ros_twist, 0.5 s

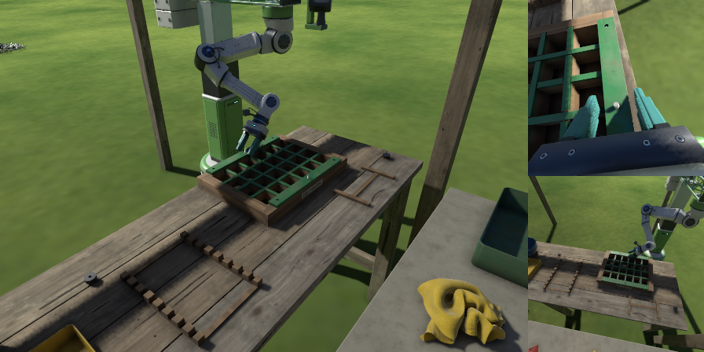R 508 -445 70, -2 -71 -70, -100 3 0, 56. Base. Camera 1410 -1368 748, -56 64 -53, 76 64 -2

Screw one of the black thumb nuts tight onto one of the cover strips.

twist: {linear: {x: 0.086, y: 0.079, z: 0.098}, angular: {x: 0.16, y: 0.00, z: 0.33}}
gripper: {position: 0.048}
cmd_vel: {linear: {x: 0.000, y: 0.000}, angular: {z: 0.000}}
